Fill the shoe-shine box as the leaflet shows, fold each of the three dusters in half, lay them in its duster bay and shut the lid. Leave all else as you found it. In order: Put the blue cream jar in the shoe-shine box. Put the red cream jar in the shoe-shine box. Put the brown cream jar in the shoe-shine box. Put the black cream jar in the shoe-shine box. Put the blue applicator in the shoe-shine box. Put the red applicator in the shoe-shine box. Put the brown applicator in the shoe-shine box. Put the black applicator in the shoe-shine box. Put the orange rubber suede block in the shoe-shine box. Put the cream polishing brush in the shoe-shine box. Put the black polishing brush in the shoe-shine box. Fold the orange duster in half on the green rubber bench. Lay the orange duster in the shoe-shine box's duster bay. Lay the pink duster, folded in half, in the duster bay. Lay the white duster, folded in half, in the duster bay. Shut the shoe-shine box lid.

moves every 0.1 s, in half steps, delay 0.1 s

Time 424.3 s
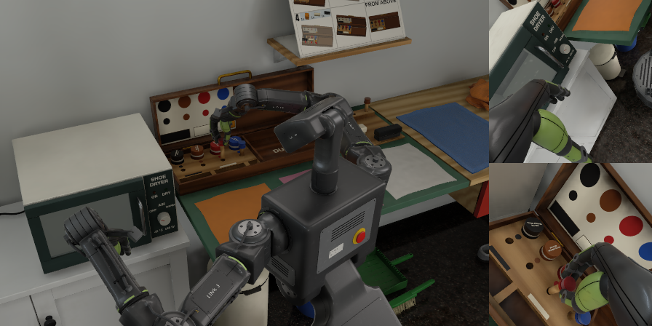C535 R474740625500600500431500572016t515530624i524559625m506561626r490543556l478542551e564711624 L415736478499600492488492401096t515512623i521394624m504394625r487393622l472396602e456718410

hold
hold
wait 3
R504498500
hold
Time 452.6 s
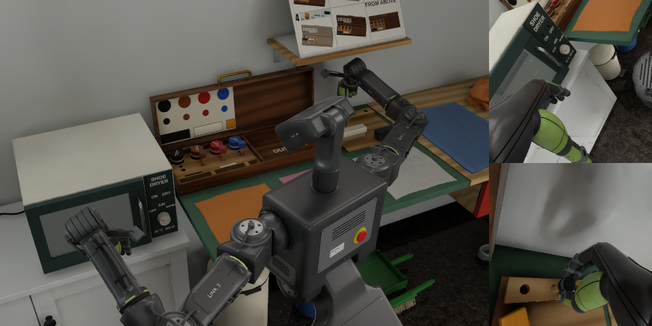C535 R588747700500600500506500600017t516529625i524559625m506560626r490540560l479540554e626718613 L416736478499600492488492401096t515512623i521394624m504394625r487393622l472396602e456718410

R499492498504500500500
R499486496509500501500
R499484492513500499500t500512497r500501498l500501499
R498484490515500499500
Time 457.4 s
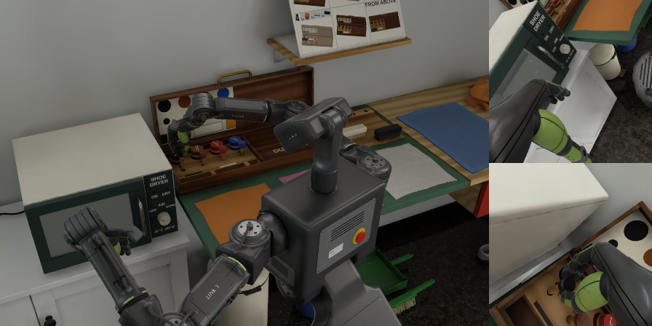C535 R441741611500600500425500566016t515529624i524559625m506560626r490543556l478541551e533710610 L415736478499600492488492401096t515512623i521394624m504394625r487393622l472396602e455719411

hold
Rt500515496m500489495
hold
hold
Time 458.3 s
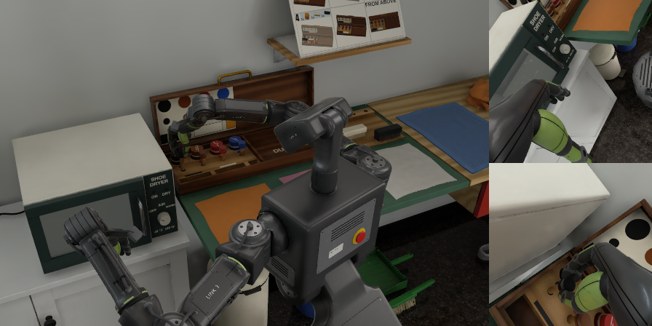C535 R441741611500600500425500566016t515529625i524559625m507560626r490543556l478541551e534710610 L415736478499600492488492401096t515512623i521394624m504394625r487393622l472396602e455719411

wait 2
R503498501
R503500503
R502504506
R503506503
R503506501
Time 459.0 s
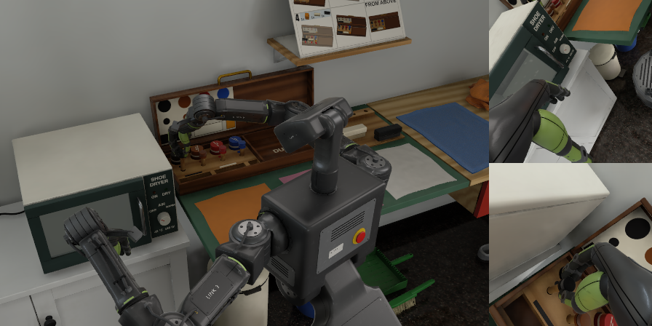C535 R441742612500600500425500566016t515529625i524559625m507560626r490543556l478541551e534710610 L415736478499600492488492401096t515512623i521394624m504394625r487393622l472396602e455719411

R502506499
R502506499
R502506499
R503506501
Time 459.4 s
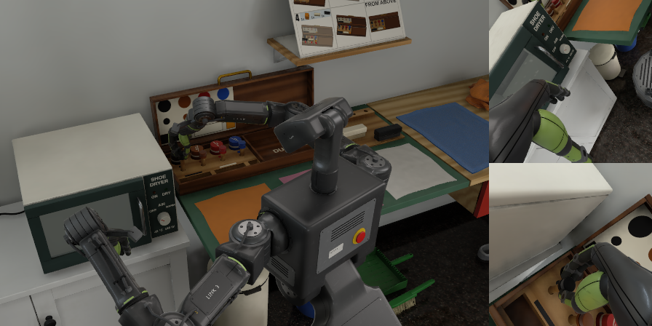C535 R441743611500600500425500566016t515529625i524559625m507560626r490543556l478541551e534711611 L415736478499600492488492401096t515512623i521394624m504394625r487393622l472396602e455719411

R503506501
R503506501
R502506499
R502506499t501515496
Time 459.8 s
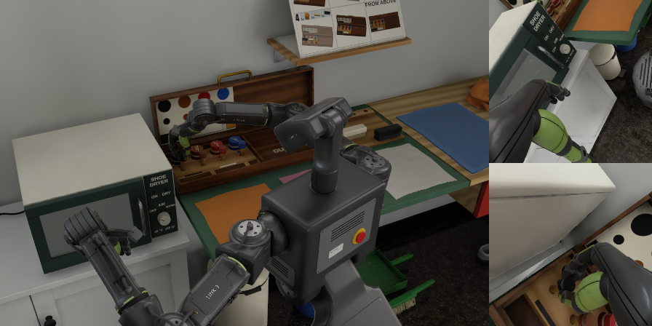C535 R441745612500600500425500566016t515529625i524559625m507560626r490543556l478541551e534712611 L415736478499600492488492401096t515512623i521394624m504394625r487393622l472396602e455719411

R502506499
R503504501
R503502501
hold
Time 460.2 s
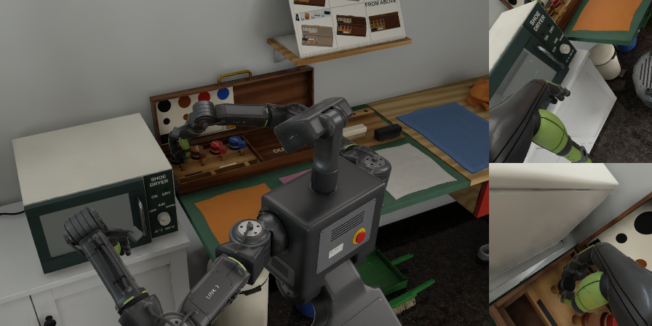C535 R441747611500600500425500566016t516529625i524559625m507560626r490543556l478541551e534713611 L415736478499600492488492401096t515512623i521394624m504394625r487393622l472396602e455719411

hold
Rt501511497i499496499m499492496
Rt500504499i500499500m500497499
Rt500499500i500501500m500501500
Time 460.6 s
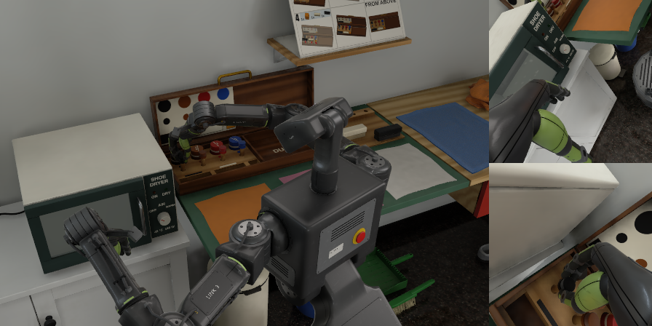C535 R441747612500600500425500566016t516529625i524559625m507560626r490543556l478541551e534713611 L415736478499600492488492401096t515512623i521394624m504394625r487393622l472396602e455719411

Rt500497500i500503500m500504500
Rt500495500i500505500m500505500
Rt500485499i500519499m500519499r500498504l500500503
Rt499490500i500516500m500515500r500499504l500499503
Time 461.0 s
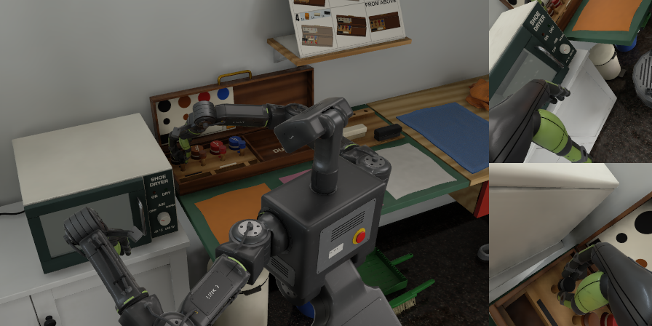C535 R441747612500600500425500566023t516525625i524562625m506564626r490543556l478541551e534713611 L415736478499600492488492401096t515512623i521394624m504394625r487393622l472396602e455719411

Rr500498507l501498506
Rm500502500
Rt500501500r500500504l500500503
Rr500500502l500500502
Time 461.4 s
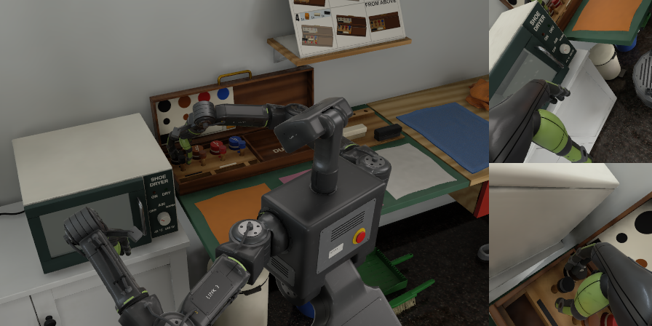C535 R441747612500600500425500566048t515515625i524578625m507578625r490540563l478539557e534713611 L415736478499600492488492401096t515512623i521394624m504394625r487393622l472396602e455719411

Rr500500502
hold
Rr500500501l501500501
hold
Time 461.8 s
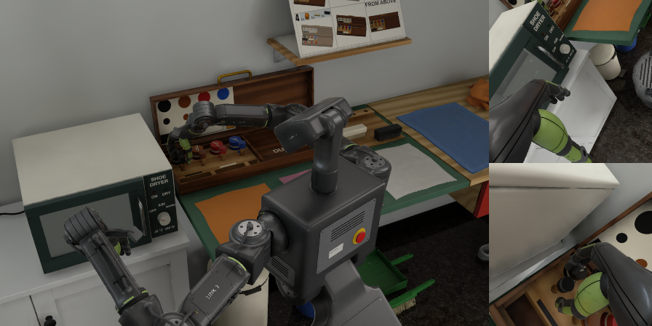C535 R441747612500600500425500566047t515516624i524578625m507578625r490541565l478539559e534713611 L415736478499600492488492401096t515512623i521394624m504394625r487393622l472396602e455719411

hold
hold
hold
R502490499
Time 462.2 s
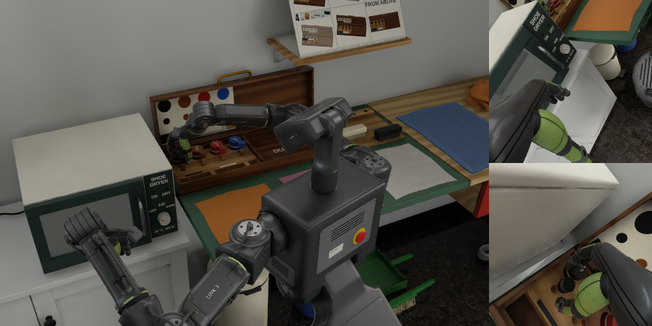C535 R441747612500600500425500566047t515516624i524578625m507578625r490541566l479539559e534713611 L415736478499600492488492401096t515512623i521394624m504394625r487393622l472396602e455719411

R504482500501502502500
R508474499503502503500
R517470500503504503500
R532468501504508505500
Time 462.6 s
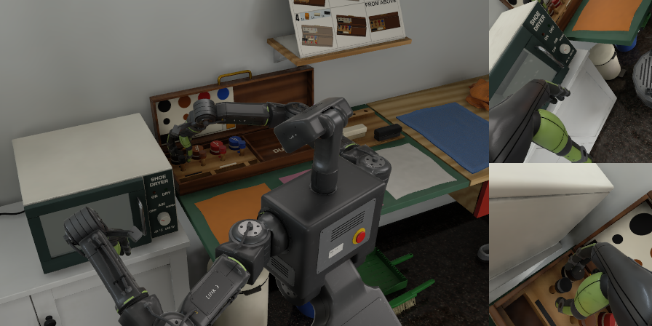C535 R442744611499600501425499567047t515516624i524578625m507578625r490541566l479539559e535711611 L415736478499600492488492401096t515512623i521394624m504394625r487393622l472396602e455719411

R547472499507512506500
R547480499507510506500
R534488500504508505500
R519494499
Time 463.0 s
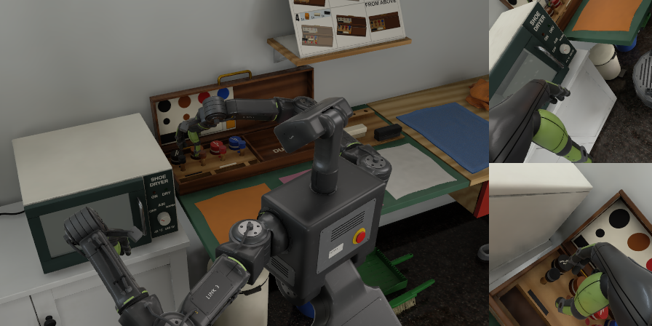C535 R450739611495600506430493571047t515516624i524578625m507578625r490541566l479539559e541708615 L415736478499600492488492401096t515512623i521394624m504394625r487393622l472396602e455719411

hold
R500498500500500500500
R501498502
R503498501 B500499500
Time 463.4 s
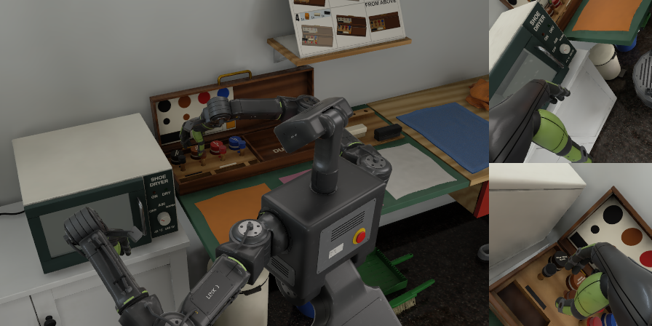C535 R452738611494600506432491573047t515516624i524578625m507578625r490541566l479539559e543708616 L415737478499600492488492401096t515512623i521394624m504394625r487393622l472396602e455719411

B498491500
B493476500
B489462500
B487453500
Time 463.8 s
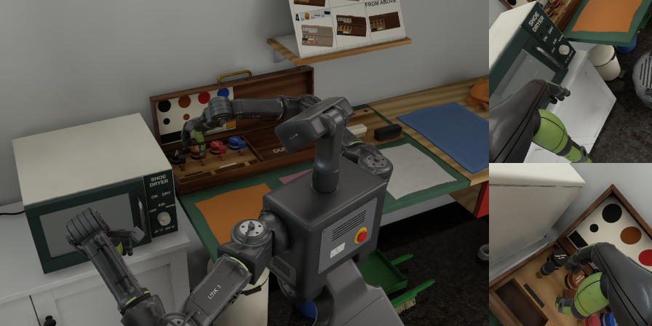C535 R454738612495600507432492573047t515516624i524578625m507578625r490541566l479539559e547708618 L418737479500600492488492401096t515512623i521394624m504394625r487393622l472396602e459719412

B487452499
B489459499
B493473500
B497489501
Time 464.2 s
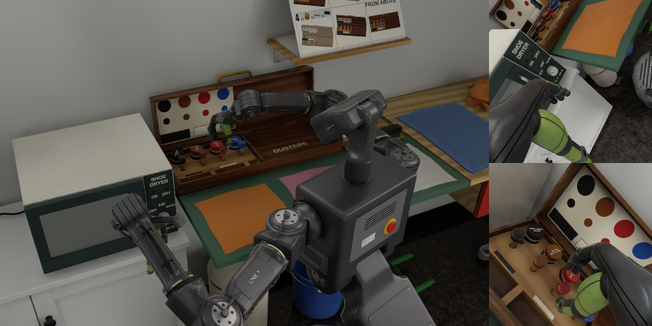C535 R476738622494600506432491573047t515516624i524578625m507578625r490541566l479539559e566708626 L439736488498600491487491401096t515512623i521394624m504394625r487393622l472396602e478719420

hold
hold
hold
hold
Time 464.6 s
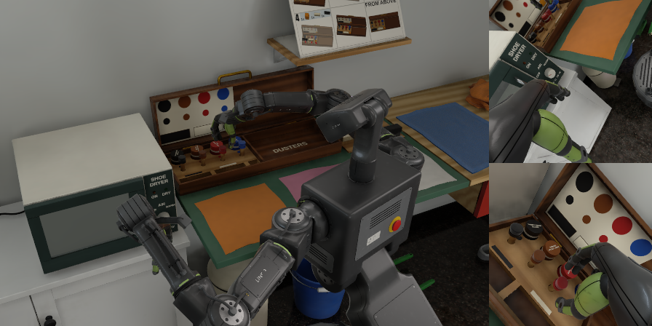C535 R476738622494600507432491573047t515516624i524578625m507578625r490541566l479539559e568708626 L440737488499600492488492401096t515512623i521394624m504394625r487393622l472396602e481719421

hold
hold
hold
hold
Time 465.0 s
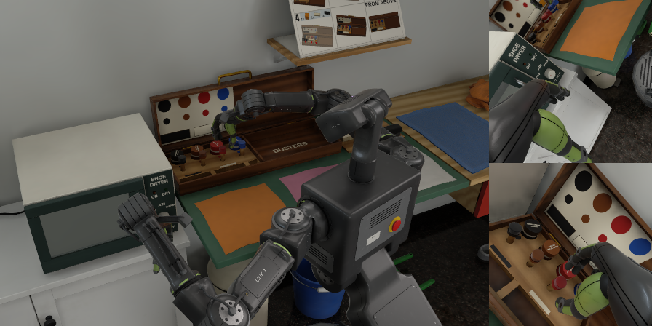C535 R477738622494600506432491573047t515516624i524578625m507578625r490541566l479539559e568708627 L441736489499600491488491401096t515512623i521394624m504394625r487393622l472396602e480719421

hold
R523500509501502502500
R546500519503504503500
R567500530506508504500
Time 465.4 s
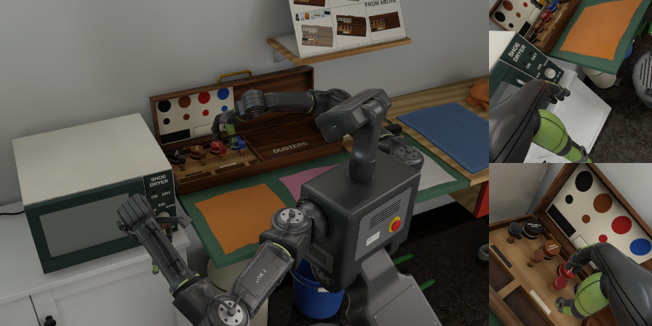C535 R478738622494600507432491573047t515516624i524578625m507578625r490541566l479539559e570708627 L440737488499600492488492401096t515512623i521394624m504394625r487393622l472396602e481719421

R581502533507510506500
R586502536507510506500
R587502538506510504500
R587502538506510504500
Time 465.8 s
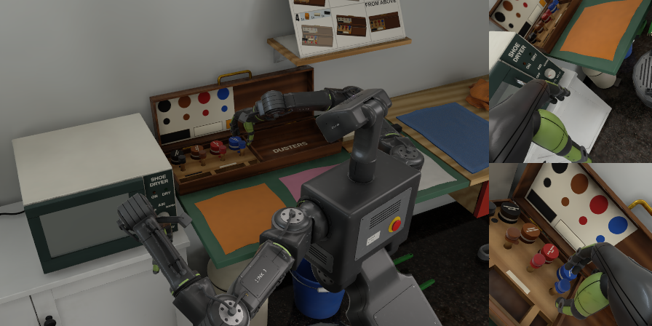C535 R496739631490599513439484577047t515516624i524578625m507578625r490541566l479539559e589710635 L441736489499600492488492401096t515512623i521394624m504394625r487393622l472396602e481719421

R585504538506508504500
R582504542503506503500
R582504546
R580504549
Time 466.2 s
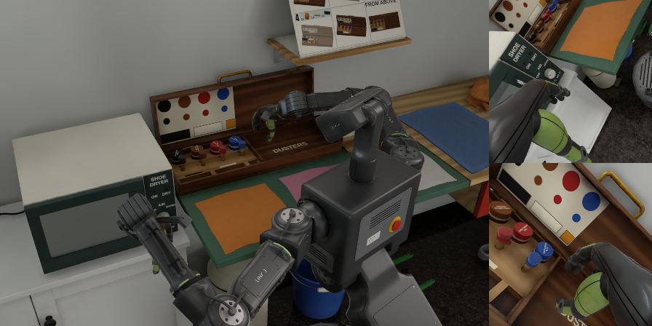C535 R512739638488598517443479580047t515516624i524578625m507578625r490541566l479539559e603712637 L441736489499600492488492401096t515512623i521394624m504394625r487393622l472396602e481719421

R581504550
R580504549
R580504549
R580504549
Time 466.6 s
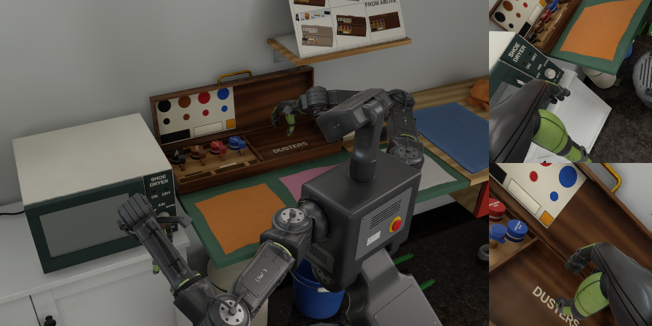C535 R529740648488598517443479580047t515516624i524578625m507578625r490541566l479539559e623715635 L441736489499600492488492401096t515512623i521394624m504394625r487393622l472396602e481719421

R580506549
R579504551
R579504551
R581506550
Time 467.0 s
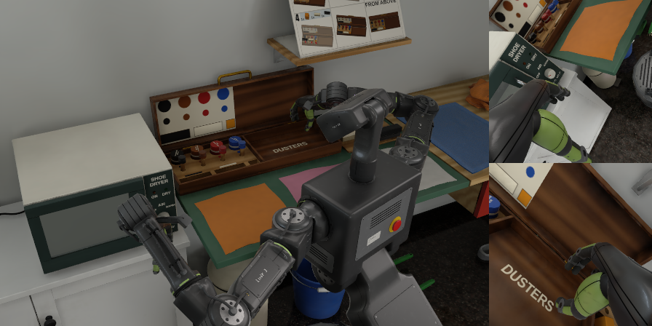C535 R548742660488598517443479580047t515516624i524578625m507578625r490541566l479539559e645718627 L441736488499600492488492401096t515512623i521394624m504394625r487393622l472396602e481719421

R580506549
R572506550497498499500
R566510550497498497500
R558514551494496496500
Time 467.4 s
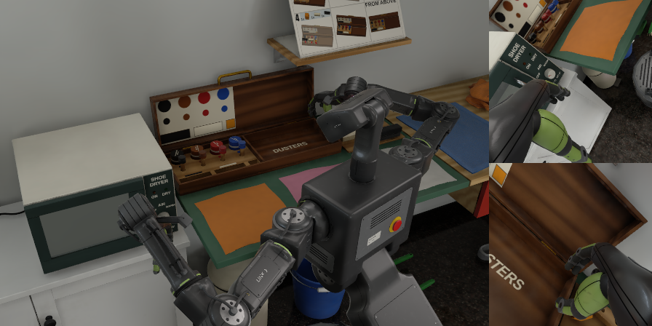C535 R563743668488598516443480579047t515516624i524578625m507578625r490541566l479539559e654719621 L441736488499600492488492401096t515512623i521394624m504394625r487393622l472396602e481719421

R551516549492494495500
R543518546491492493500
R534522538490492491500
R519526527489492489500
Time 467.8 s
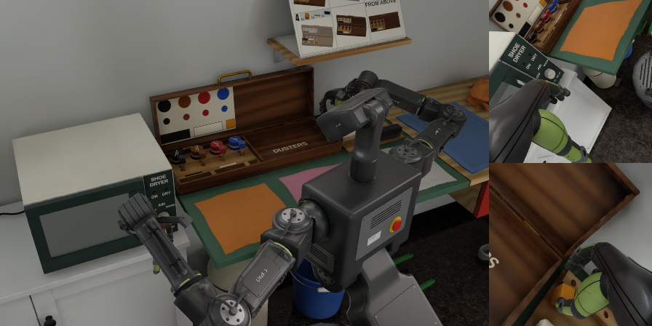C535 R574746678491599510439486578047t515516624i524578625m507578625r490541566l479539559e658720618 L441736488499600492488492401096t515512623i521394624m504394625r487393622l472396602e481719421

R506528515488492490500
R500528506490494491500
R499524503493496494500
R498518501497498497500
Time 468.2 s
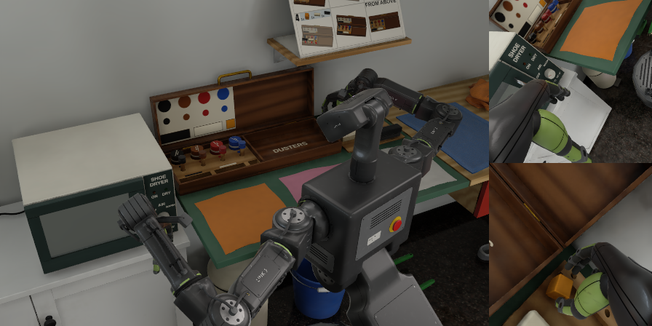C535 R577752682498600502434497575047t515516624i524578625m507578625r490541566l479539559e655720621 L441736489499600492488492401096t515512623i521394624m504394625r487393622l472396602e481719421

R498512501497498499500
hold
hold
hold
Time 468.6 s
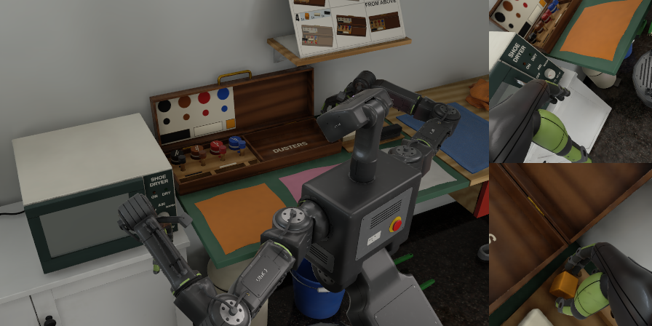C535 R577755682499600500432500574047t515516624i524578625m507578625r490541566l479539559e655721621 L441736489499600492488492401096t515512623i521394624m504394625r487393622l472396602e481719421

hold
hold
R498500501
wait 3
Rt500505500i500495500m500495500
hold
Rt500505500i500495500m500495500
Rt500504500i500495500m500495500
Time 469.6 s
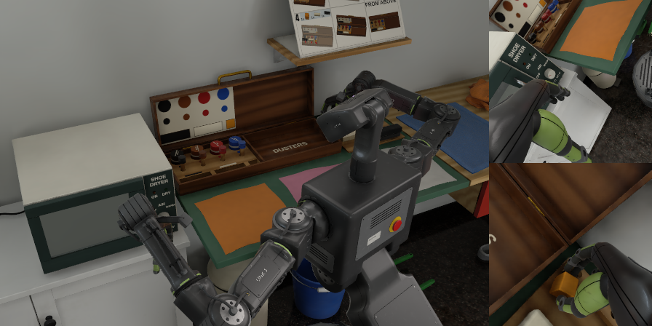C535 R577755682499600500432500574039t515520625i524573625m507574625r490541566l479539559e654721621 L441736489499600492488492401096t515512623i521394624m504394625r487393622l472396602e481719421

Rt500504500i500495500m500495500
Rt500504500i500495500m500495500
Rt500500499i500495500m500495500
Rt500503499i499499499m500499499
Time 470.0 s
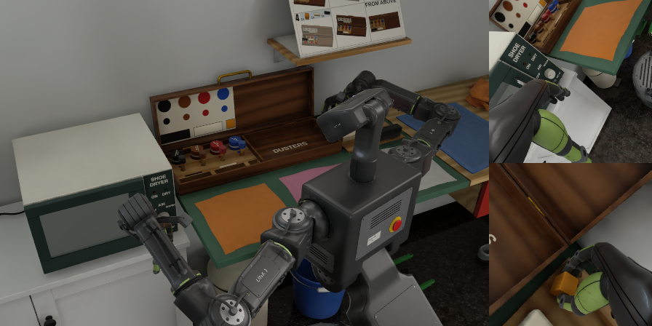C535 R577755682499600500432500574032t515522625i524568626m507568626r490541566l479539559e654721621 L441736489499600492488492401096t515512623i521394624m504394625r487393622l472396602e481719421

Rt500509498i499498499m500498499r500500498l500500498
Rt501513498i499498499m500498499r500500497
Rt501511498i499496499m499496498l501500497
Rm499495498r500500497
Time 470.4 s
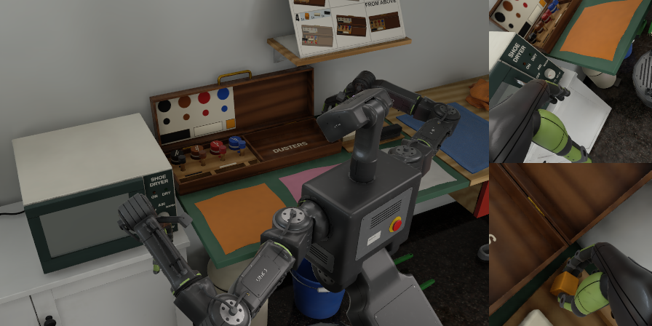C535 R577755682499600500432500574030t515524624i524569625m507569625r490541563l478539558e654721621 L441736489499600492488492401096t515512623i521394624m504394625r487393622l472396602e481719421

Ri500495499r500500497l501501498
Rl500500498
Rr500500497l500500498
R500494500502500499500
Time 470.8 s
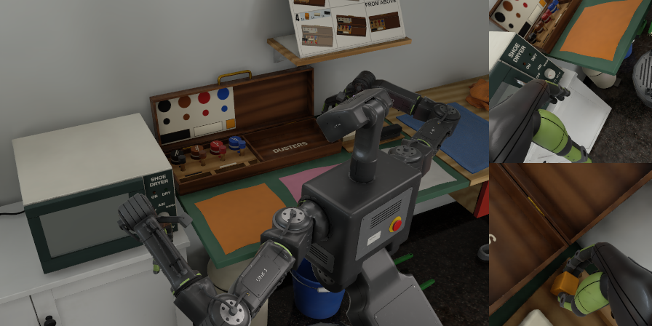C535 R577755682499600500432500574029t515524624i524568625m506569625r490540561l479540555e654721621 L441736489499600492488492401096t515512623i521394624m504394625r487393622l472396602e481719421

R500484500503500501500t500509498r500501497l500501498
R500470496507502506500
R504458488512504510500
R502454478516504513500r500501498l500501498
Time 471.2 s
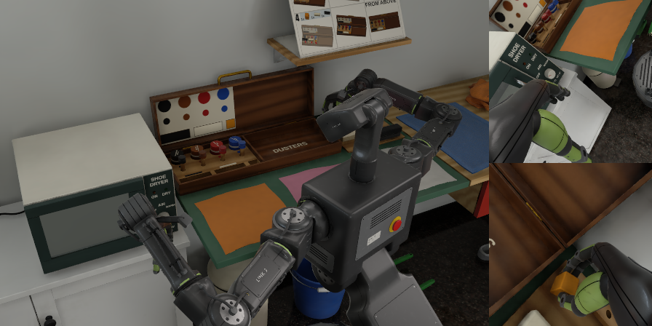C535 R577750681496600505434493575029t515524624i524568625m506569625r490541557l478541553e657720619 L441736489499600492488491401096t515512623i521394624m504394625r487393622l472396602e481719421

R492456469516506515500
R474468461511508511500
R452482452504508505500
R434492446498508501500
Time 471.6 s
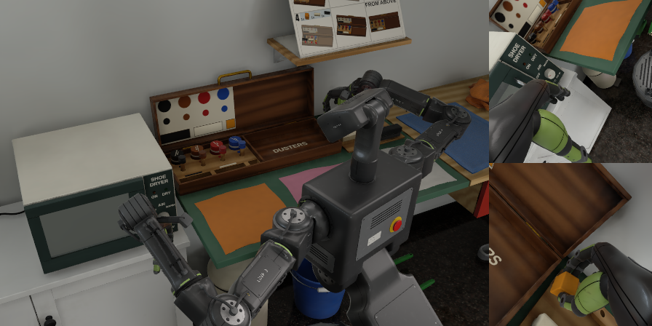C535 R574743674489598514438482577029t515524624i524568625m506569625r490542556l478542551e661720616 L441736488499600492488492401096t515512623i521394624m504394625r487393622l472396602e481719421

R427496444497508499500e457492533
R427498442497508497500e450488536
R429498442497508497500
R429498443497508497500
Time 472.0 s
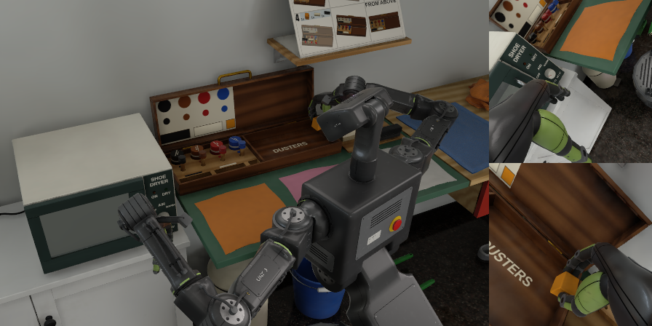C535 R557742660491599513443484581029t515524624i524568625m506569625r490542556l478542551e649718625 L441736489499600492488491401096t515512623i521394624m504394625r487393622l472396602e481719421

R429496442497508499500
R429498442497508499500
R429498443497510497500
R429498443495508498500e406480527
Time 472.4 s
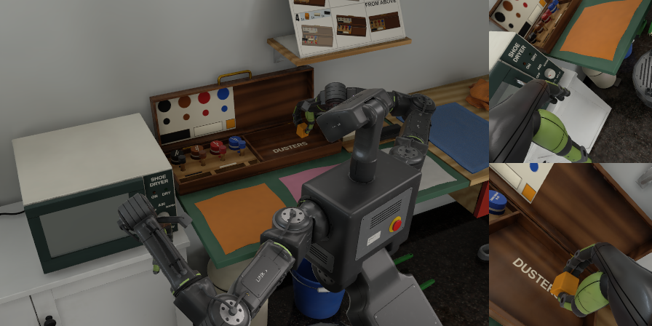C535 R542742648493599512449487585029t515524624i524568625m506569625r490542556l478542551e632716633 L441736489499600492488492401096t515512623i521394624m504394625r487393622l472396602e481719421

R428498446495508498500
R428498446495508498500
R427500449494508496500
R426502451492506497500
